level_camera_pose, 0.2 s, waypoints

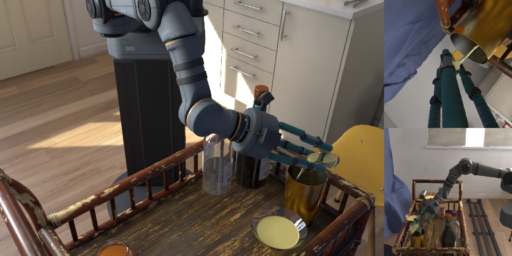R 289 525 668, 91 41 5, -41 91 -2, 40. Base. Camera 1410, 0 56 83, 100 0 0
R572631417591541505459591498040 B500500500

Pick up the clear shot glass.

R572632417596529505471596499032
